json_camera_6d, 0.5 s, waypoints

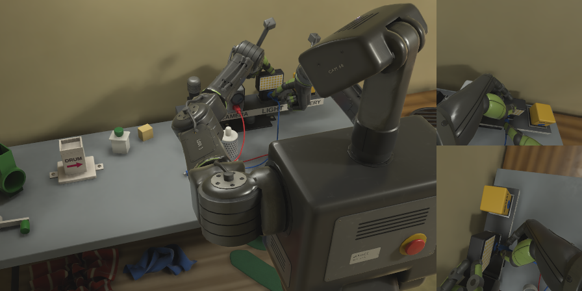R 176 -138 1517, -74 23 63, 65 48 59, 3, tips 19 32 125, 17 54 126, 7 45 63, -10 43 56, -22 42 51. L 145 -220 1501, 64 29 71, 60 40 -69, 0, tips 15 -36 124, 16 -58 125, 6 -44 74, -10 -40 66, -22 -39 60. Base. Camera 926, 0 -79 -61
{"right": {"position": [0.176, -0.138, 1.517], "rotation": [0.167, -0.847, 0.504, 0.647, 0.480, 0.593], "gripper": 0.003, "thumb": [0.019, 0.032, 0.125], "index": [0.017, 0.054, 0.126], "middle": [0.007, 0.045, 0.063], "ring": [-0.010, 0.043, 0.056], "little": [-0.022, 0.042, 0.051]}, "left": {"position": [0.145, -0.220, 1.501], "rotation": [0.491, -0.867, -0.083, 0.595, 0.404, -0.695], "gripper": 0.000, "thumb": [0.015, -0.036, 0.124], "index": [0.016, -0.058, 0.125], "middle": [0.006, -0.044, 0.074], "ring": [-0.010, -0.040, 0.066], "little": [-0.022, -0.039, 0.060]}, "base": [0.000, 0.000, 0.000]}

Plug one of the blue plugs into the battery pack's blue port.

{"right": {"position": [0.178, -0.133, 1.515], "rotation": [0.168, -0.848, 0.503, 0.648, 0.480, 0.592], "gripper": 0.000, "thumb": [0.018, 0.038, 0.123], "index": [0.017, 0.046, 0.123], "middle": [0.007, 0.044, 0.064], "ring": [-0.010, 0.042, 0.057], "little": [-0.021, 0.042, 0.051]}, "left": {"position": [0.144, -0.205, 1.510], "rotation": [0.495, -0.868, -0.049, 0.599, 0.382, -0.704], "gripper": 0.006, "thumb": [0.015, -0.035, 0.124], "index": [0.012, -0.068, 0.127], "middle": [0.006, -0.044, 0.074], "ring": [-0.010, -0.040, 0.066], "little": [-0.021, -0.039, 0.060]}, "base": [0.000, 0.000, 0.000]}
